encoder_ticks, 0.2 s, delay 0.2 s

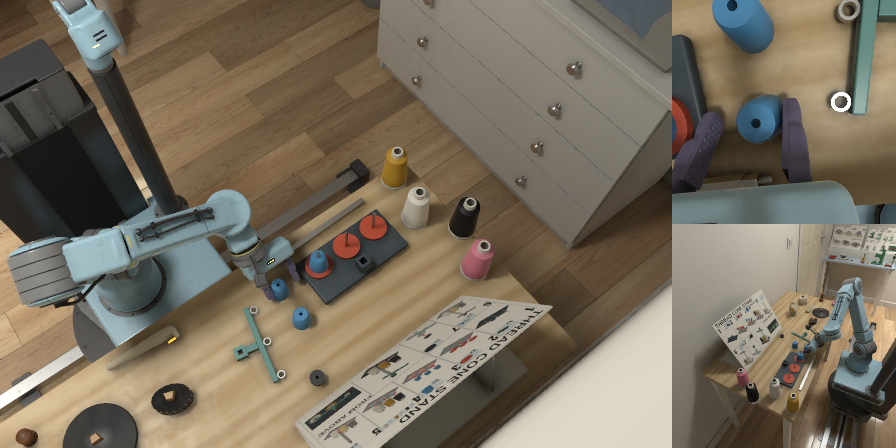R joints 34 31 105 130 -98 82 -96, 383 220 31, 61 -1 -79, -1 -100 1, 54. Torso joints 178. Base. Camera 846 40 1228, -37 28 -88, 61 79 -1
2437,2396,3243,3533,938,2981,953,54,178,0,0,2048

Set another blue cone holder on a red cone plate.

2438,2396,3244,3533,938,2981,953,14,178,0,0,2048
